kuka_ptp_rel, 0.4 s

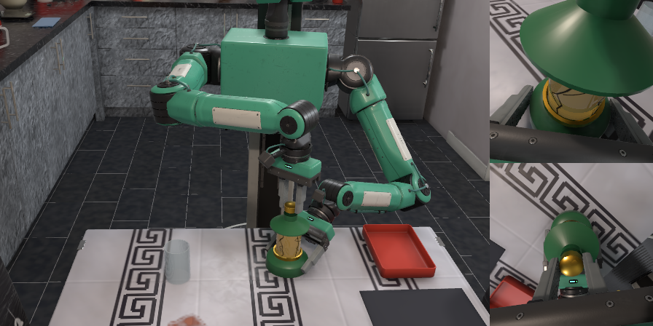R joints 92 0 -82 63 -93 98 -87, 655 93 169, 1 0 -100, -49 -87 0, 31. L joints 28 31 -38 110 -147 50 11, 655 94 21, 70 -52 -49, -59 -81 0, 101. Torso joints 512. Base. Camera 1687 105 779, -89 -10 -44, -13 99 2

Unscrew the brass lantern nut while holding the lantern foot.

R: PTP_REL {A1 0.41, A2 0.13, A3 -0.69, A4 0.05, A5 0.67, A6 -0.46, A7 -45.27}
R: GRIP(0.0)
L: GRIP(91.1)
